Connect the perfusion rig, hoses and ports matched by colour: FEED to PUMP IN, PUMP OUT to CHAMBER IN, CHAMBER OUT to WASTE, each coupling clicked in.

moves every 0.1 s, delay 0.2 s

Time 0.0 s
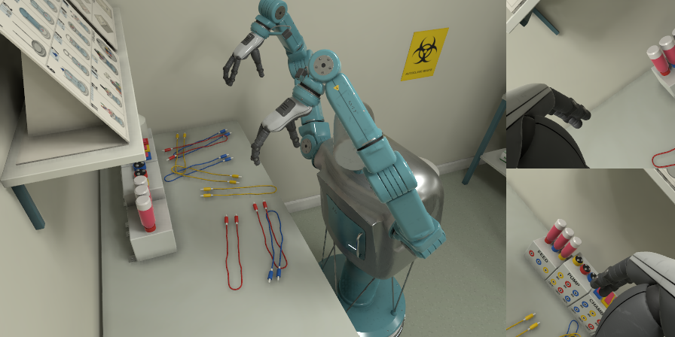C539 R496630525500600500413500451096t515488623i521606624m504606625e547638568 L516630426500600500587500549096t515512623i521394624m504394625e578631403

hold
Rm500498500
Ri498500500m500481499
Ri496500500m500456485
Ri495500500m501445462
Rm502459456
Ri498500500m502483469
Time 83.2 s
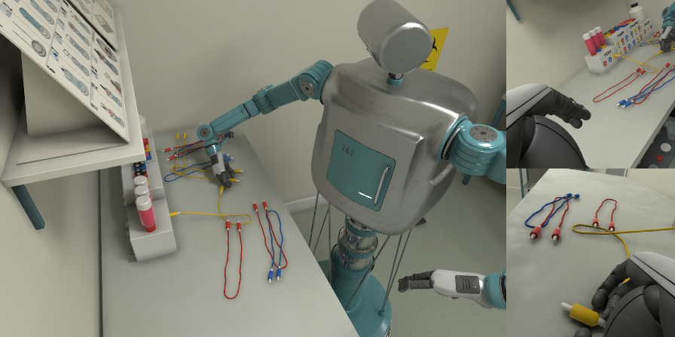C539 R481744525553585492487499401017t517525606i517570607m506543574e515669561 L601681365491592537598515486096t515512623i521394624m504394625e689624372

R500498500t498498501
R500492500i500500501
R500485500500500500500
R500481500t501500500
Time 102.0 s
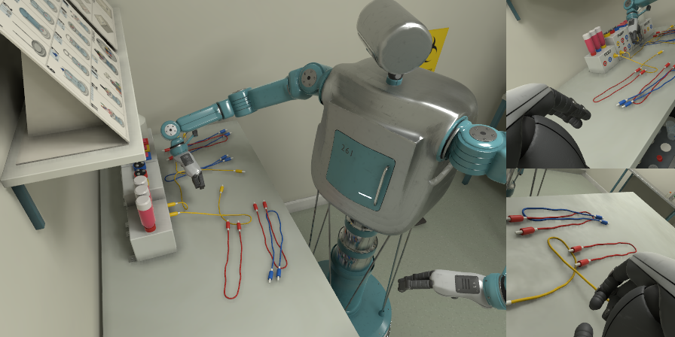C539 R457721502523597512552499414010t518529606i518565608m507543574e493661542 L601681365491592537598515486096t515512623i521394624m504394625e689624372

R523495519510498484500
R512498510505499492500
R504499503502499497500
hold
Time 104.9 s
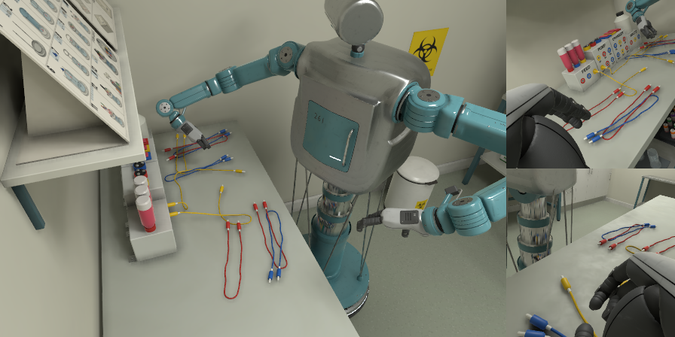C539 R454719554544585529555500416010t518529606i518565608m507543574e479661586 L587681408491592537598515487096t515512623i521394624m504394625e676624416

R517531524500484500500t497484510i498517510e505505503
R513528517500487500500t498485515i499513515
R507519508500493500500t500489512
R502509502500497500500t500494507i500504506
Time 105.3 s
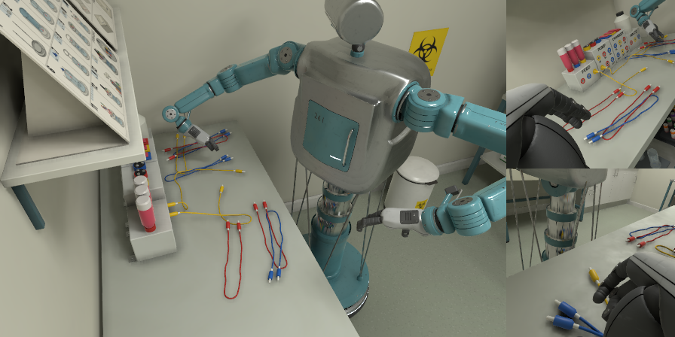C539 R460729564538585537570500429036t515513613i515583615m507543574e480662588 L587681408491592537598515487096t515512623i521394624m504394625e676624416

R501503500
R500500500
hold
hold
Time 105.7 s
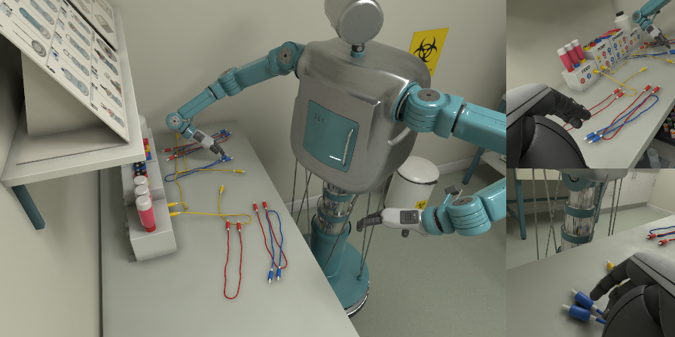C539 R461733565536585538573500432047t515504623i515589624m507543574e481664587 L587681408491592537598515487096t515512623i521394624m504394625e676624416

R504506505
R509513510
R511516512
R510514511
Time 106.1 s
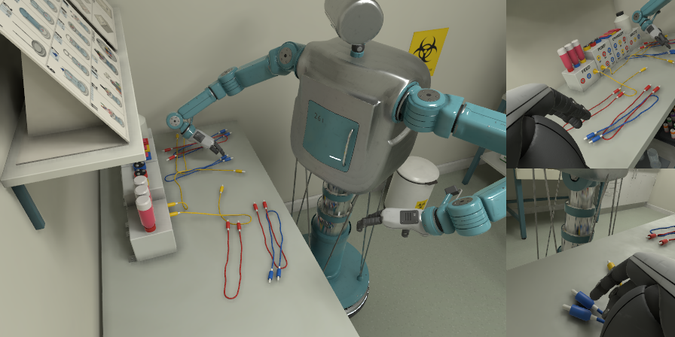C539 R462734566536585538573500432047t515504623i515589624m507543574e482664588 L587681408491592537598515487096t515512623i521394624m504394625e676624416

R508510508
R505507506
hold
hold
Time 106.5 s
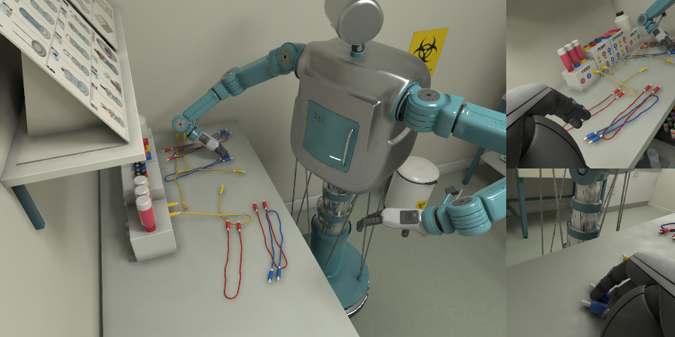C539 R466740570536585538573500432047t515504623i515589624m507543574e483665590 L587681408491592537598515487096t515512623i521394624m504394625e676624416

hold
R500503502500497500500t499501498i500497496
R499505503500494499500t499505492i500491487
R498507503500492499500t500511484i501488484
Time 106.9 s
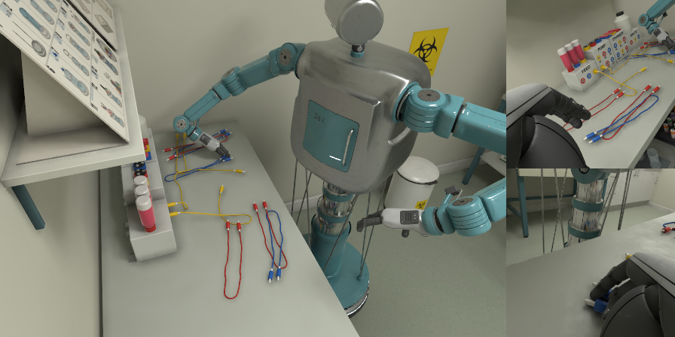C539 R466740571536585538573500432047t516504623i515589624m507543574e484665590 L587681408491592537598515487096t515512623i521394624m504394625e676624416

R498507502500492499500t499512485i501490488
R498505502500492500500t500511491i501491495
R497504502500493500500t500508498i501496498
R497506502500493500500t501515497i502486494m500500498
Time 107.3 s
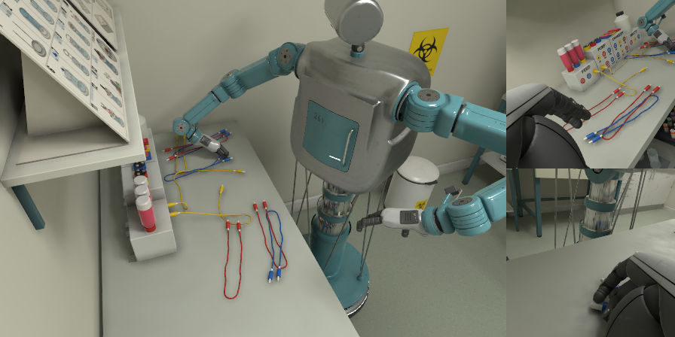C539 R465742572532585543580500440028t516516608i516576608m507543574e482667586 L587681408491592537598515487096t515512623i521394624m504394625e676624416

R496507503500492500500t503524492i505478488m500500497
R496507503501492501500t503525490i505477487m500500497
R496506503502493501500t503519491i502484494m500500497
Rt499483506i497516510m500500503
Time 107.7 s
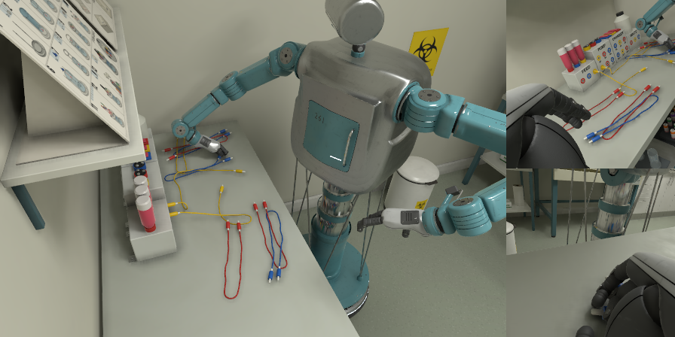C539 R464743572527585544586499449000t518537603i520557600m506544570e482667583 L587681408491592537598515487096t515512623i521394624m504394625e676624416

Ri497516509m500501505
Rm500501506
Rt499493501i497510504m500500505
Ri497508504m500500505
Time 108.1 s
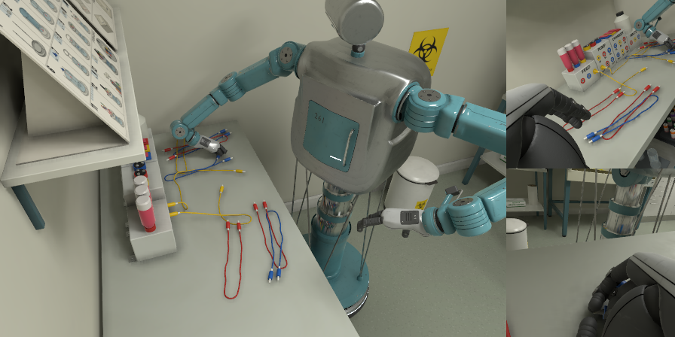C539 R463743573525585546589499454011t517528606i519564604m506544571e481667583 L587681408491592537598515487096t515512623i521394624m504394625e676624416

Ri497508505m500500505
R500506501t500502500i498503504m500500503
R500502499501503500500t500502499i499501502m500500499
R500497496501506500500t501512496i501491498m500500497
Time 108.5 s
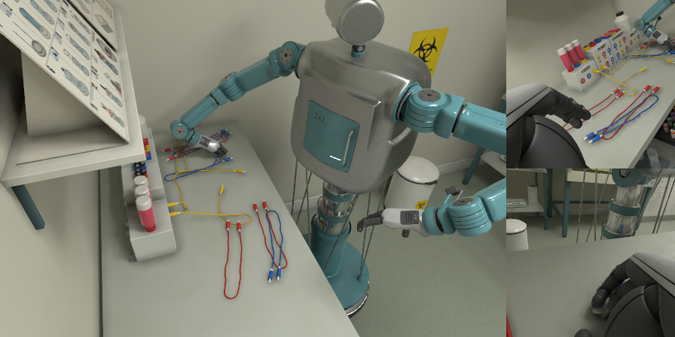C539 R463742573525585546589499453017t517524606i517568605m506544575e481667583 L587681408491592537598515487096t515512623i521394624m504394625e676624416

R496492488501512500500t503522491i504481491
R493487481501517501500t503525488i505477487m500500497
R492489478501516500500t500493503i498506504m500500501
R493494482501511500500i498512507m500500502
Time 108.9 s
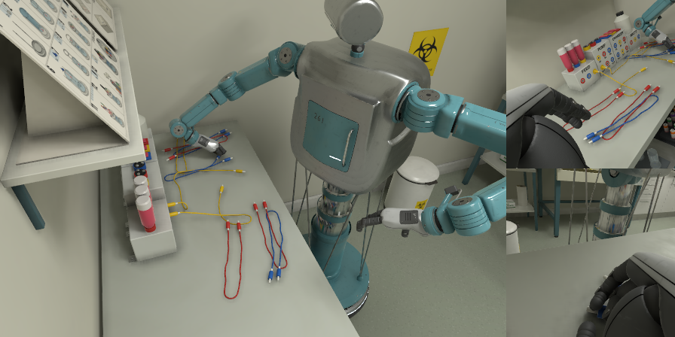C539 R462740570531585543582499443000t518540601i520555601m506543573e481667583 L587681408491592537598515487096t515512623i521394624m504394625e676624416

R496498489500506500500t499488505i497511506
Ri499505502
hold
hold
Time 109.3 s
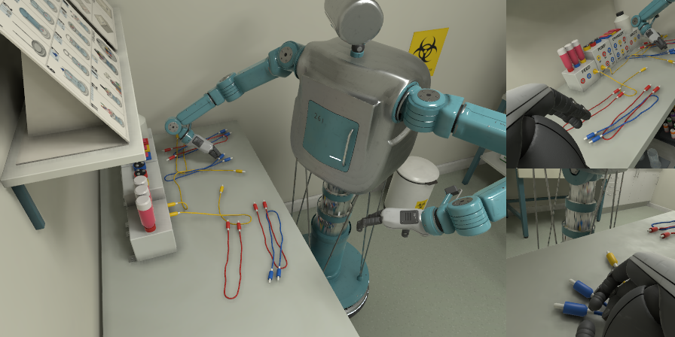C539 R460738563536585539573500432009t518530606i518565607m506543574e480667581 L587681408491592537598515487096t515512623i521394624m504394625e676624416

hold
R499495499500494500500t499494500i499505500
R498489497500487500500t499489501i499510500
R496488495500484500500t498485505i498515504
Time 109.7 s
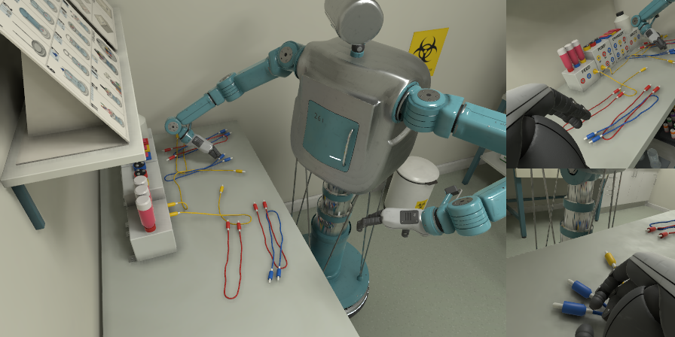C539 R460738563536585539573500432011t517529606i518566608m506543574e480667581 L587681408491592537598515487096t515512623i521394624m504394625e676624416

R496490494500485500500t497484512i498517513e493494494
R497494496500491500500t499487515i499514515
hold
hold
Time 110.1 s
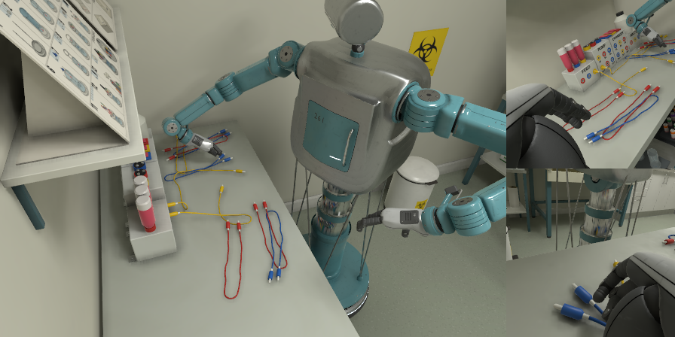C539 R458733562527585546586500449038t515511615i515585618m506543574e477664579 L587681408491592537598515487096t515512623i521394624m504394625e676624416

Rt500499501
Rt500499500
hold
R501501500t500499500
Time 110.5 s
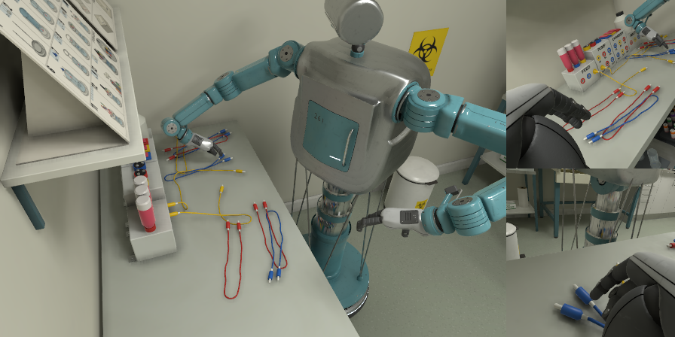C539 R458733562526585546587500450046t515506623i515589624m506543574e477664579 L587681408491592537598515487096t515512623i521394624m504394625e676624416

R502507503500501500500
R504513507500502500500
R505515509500502500500
R505514509
